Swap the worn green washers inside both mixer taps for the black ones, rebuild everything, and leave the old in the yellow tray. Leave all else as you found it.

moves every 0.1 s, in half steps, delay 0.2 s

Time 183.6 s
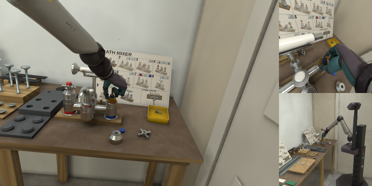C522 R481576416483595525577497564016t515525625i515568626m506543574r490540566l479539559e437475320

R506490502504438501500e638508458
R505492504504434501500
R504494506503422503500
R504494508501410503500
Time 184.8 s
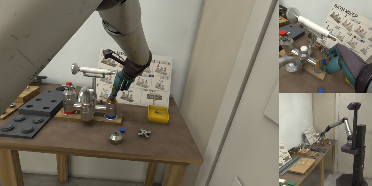C522 R482574417469595499487496599015t515526624i515568626m506543574r490540566l479539559e485489313

Rt500503501i500495500
hold
Rt500504500i500495500
Rt500500499i500494500
Ri500494500
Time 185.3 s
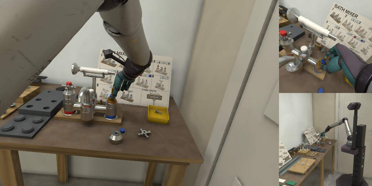C522 R482574417469595499487496599011t515527625i515564626m506543574r490540566l479539559e485489313

Ri501494500
Rt500504499i501496498
Rt501510498i502491496m500500498r500500498l500501498
R499500496500508500500t501510498i501490496m500500497r500500497l501500497
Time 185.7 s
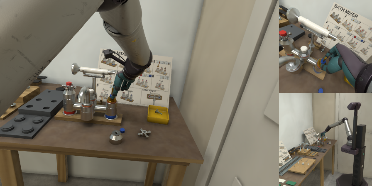C522 R482574417469595500487496599010t515527624i516560626m506543574r490540566l479539559e485489313

R498498495500528500500t501510498m500500497l501500497
R498498493500554500500t501511497i502489496m500500497r500500497l501500497
R496500492500582500500t501512497i502487496m500500497r500500497
R495500490501596498500t502513497i502486495m500500497l500500498
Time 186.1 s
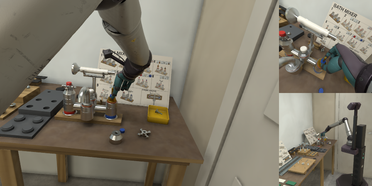C522 R482574417469595502494496600007t514529624i516559625m506544571r490540563l479539556e482486312

R495500490501594498500t503513497m500500497r500500497l500500498
R495500490501582498500
R496500492500572500500i502487495m500500497r499501497l500501498e361470531
R496502494500566500500
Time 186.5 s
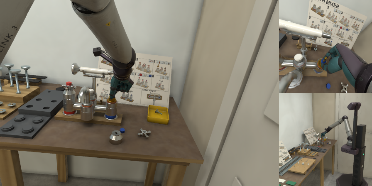C522 R482575416473595515541497591007t513530624i516559625m506544567r491540559l479539554e464476313

R494502494500564500500t504512497m500500497e354494541
R494500494501564498500r500501499l500501499e349506544
R493500495501562498500
R493502495501568498500m500501499r500501499l500501499e340534549
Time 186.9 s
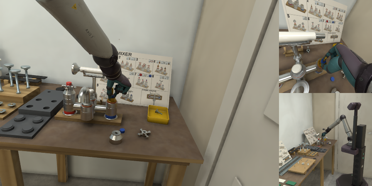C522 R482575416480595524570497571007t514530624i516559625m506544564r490541557l479540552e442474318

R491502495500578500500e330554554
R491500497499590497500e329574558
R490500499499604497500
R488498498499614497500
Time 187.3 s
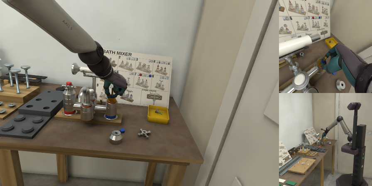C522 R482575415489595530591498541007t515530624i516559625m506545563r490542556l478541551e418480326

R487498500499620496500
R487498502499618496500
R489500502499606497500
R489500502501586498500
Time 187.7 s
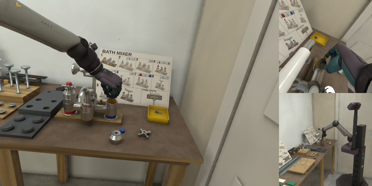C522 R481575415508595530598497482007t514530624i516559625m506545563r490542556l478541551e399498337

R491500501500556500500
R494500500500530500500
hold
hold
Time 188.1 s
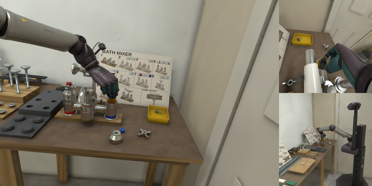C522 R480575415521595523581496442007t514531624i516560625m506545563r490542556l478541551e399508345

hold
Rt503511497i502487496r500501499
R500498500500496500500t501505499i501494499r500501500
R500498500500492500500t500499500i500501500r500499500
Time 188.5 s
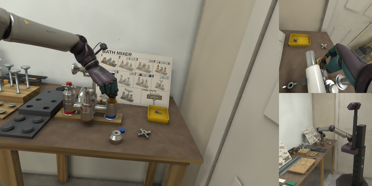C522 R480575415522595522579496439007t515531624i516560625m506545563r490542556l478541551e399508345

R500500500500490500500t500497500i500502500r500499500
R500500500500490500500t500495500i500503499
R501500498500486500500i500503499
R503498497500478500500t500499500
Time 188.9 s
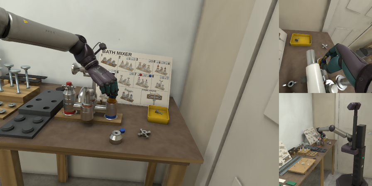C522 R480575416521595523582496443011t515528624i515564626m506545563r490542556l478541551e399508344

R504498495500462500500
R506498494500442500500t501500500i500502500m500500502r500500502l500499501
R508498494500416500500t500499500m500499506r500501504l500499504
R510498495500394500500m500500506r500499504l500499503
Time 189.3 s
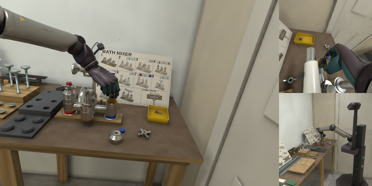C522 R480575416517595526590496458014t515527624i515566625m506545563r490542556l478541551e398503341

R510500497500382500500t500499501m500500503r500499503l501499505
R510500497500380500500m500500502r500497504l500500503
R507498498502392501500m500500502l500500503
R504494499504410499500r500500502l500500502e654420442
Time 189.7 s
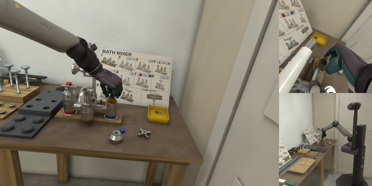C522 R481575416499595530599497514016t515525624i515568625m506544569r490540562l478540556e408487330

R504492501504424499500m500500502r500501501
R504492501503432499500m500500502r500501501e644462453
R506494502502436501500m500500502r500500502e648474453
R506492502502438501500m500500502r500500502l501499501
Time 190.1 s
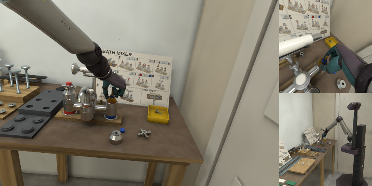C522 R481576416485595526582497557015t515526625i515568625m506544571r490540564l478540558e432476322

R506492502502438501500e646498454
R506490502502438501500e638508458
R506492502502434501500e636522463
R505494504501422503500t499500499e645538469
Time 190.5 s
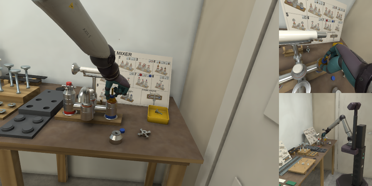C522 R481575416478595520559497581016t516525625i515568625m507544573r490540566l479539559e453475316

R506494506503410503500
R506492506503404503500
R506492506503404503500m500500501
R505492504503426503500
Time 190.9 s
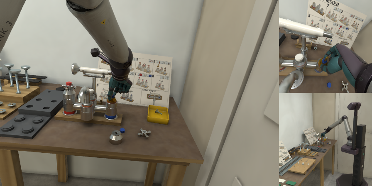C522 R481575417471595508519498598016t515525624i515568625m507544573r490540566l479539559e475481312

hold
hold
hold
R499500496
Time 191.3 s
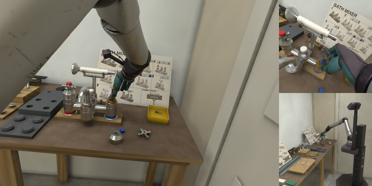C522 R481574417469595500488496599016t515525624i515568625m507544574r490540566l479539559e485489313

hold
Rt500502500i499498500
Rt500504500i499497500
Ri500497500
Rt500503500i500496500
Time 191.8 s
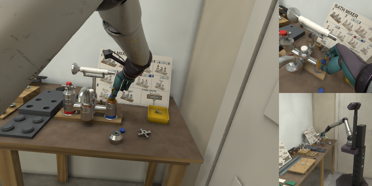C522 R481575417469595499487496599014t515527624i515567625m507544574r490540566l479539559e485489313

Rt500498500i500496500
Ri500496500
Ri500496500
Ri500496500
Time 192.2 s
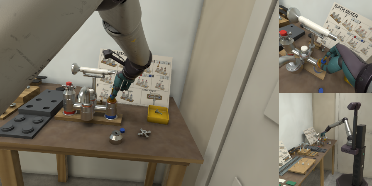C522 R481575417469595499487496599012t515526624i515562625m507544574r490540566l479539559e485489313

Ri500497500
Rt501505499i501496498
Rt501510498i502491497m500500497r500500498l500500498
Rt501514497i502487495r500500497
Rm500500497r500500497l501500497
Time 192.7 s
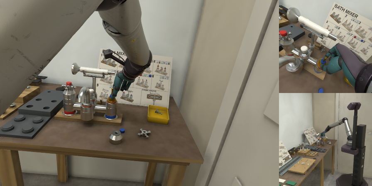C522 R481575417469595499487496599008t515529623i516560625m507544573r490540565l479539559e485489313

R499498497500518500500i502487495m500500497r500500497
R499500496500540500500m500500497r500500497l501501497
R498500493500570500500i502487496m500500497r500500497
R497502490501592498500m500500497r500500497l500500498
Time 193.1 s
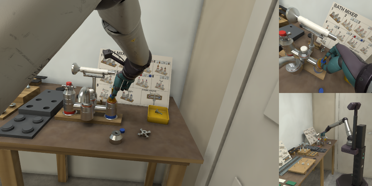C522 R482575417469595501494497600007t515530624i516559625m507544569r490540561l479539556e483487312

R497500490501596498500t502512497m500500497r500500497l500500498
R497500490501588498500
R497502490500576500500t503511497m500500497r499501498l500501498
R496502492500570500500e363476534
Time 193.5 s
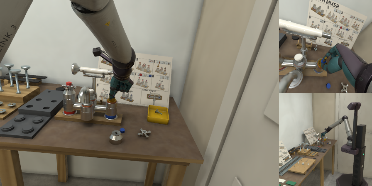C522 R482575416473595515541497591007t514530624i516559625m507544566r491540558l479540553e466477312

R496502492501566498500
R494502494501564498500m500501499r500502499l500501499
R494502494501562498500e348512546
R493502495500564500500e350526546
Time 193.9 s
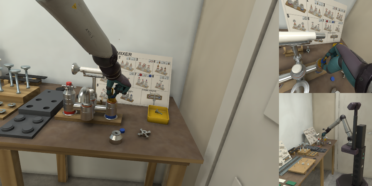C522 R482575416480595524571497571007t515530624i516559625m507545564r490541557l479541551e445474318

R493502495500572500500e342544550
R493502495499580497500e334562554
R491500495499592497500e332584559
R491500497499606497500e341606565
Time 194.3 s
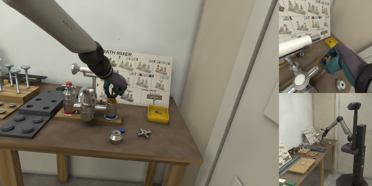C522 R481575416489595530591498541007t515530623i516559625m507545563r490542556l478541551e422479325

R488500498499614497500e366622571
R487500500499620497500e407628577
R487500502499614497500e449618577
R487500502499600497500
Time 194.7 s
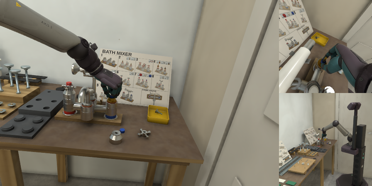C522 R481575415507595530599497484007t514530623i516559625m507545563r490542556l478541551e400495335

R489500500499576497500
hold
R494500498500522500500
R496500499
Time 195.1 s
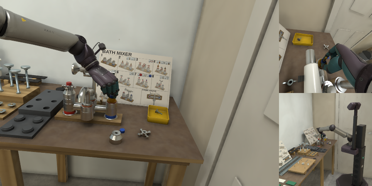C522 R480575415521595523581496442007t514530623i516560625m507545563r490542556l478541551e399508344

hold
hold
R498500499497496501500t502508498i502490496r500501500
R498500499497492501500t501503499i501496499
R498500499500488500500t500499500i500501500r500499500
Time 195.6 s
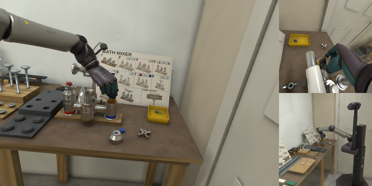C522 R480575415522595523579496439007t515530623i516560625m507545563r490542556l478541551e399509345

R498500499500488500500t500496500i499503500r500499500
R501500498500484500500t500495500i499504499
R501500498500476500500
R504500495500456500500t500500501
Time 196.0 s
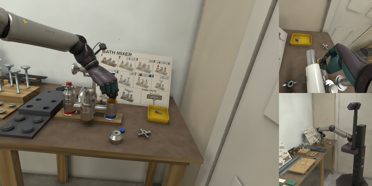C522 R480575416521595524582496444011t515528623i515563626m507545563r490542556l478541551e398507344

R506498496500434500500t500501500i500503500m500500502r500500501l500499501
R510498495500406500500t500501500r500499502l500498502
R510500495499384502500m500497504r500499506l501498505
R510500495500378500500t500499501m499500506r500499504
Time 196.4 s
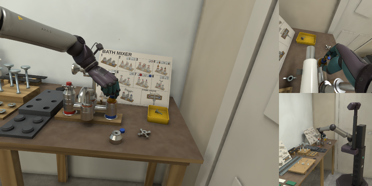C522 R480575416514595528594496465015t515527624i515567625m507545564r490542557l478541551e398499338

R508500496502382501500m499500506
R507496498503394499500m500500502r500500502l500500502e663404435
R504494501504410499500m500500502
R506490502503424499500m500500502r500500502l500500502e657450445
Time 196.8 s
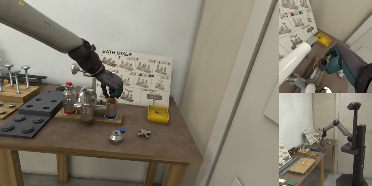C522 R481576416494595529596498527016t515525625i515568625m506544570r490540561l479539556e417481327

R504490501503434499500r500500502e652466450
R506490502503438499500e651480452
R506492502502438501500t500501499m500500501e653492452
R506492502502434501500e652506454
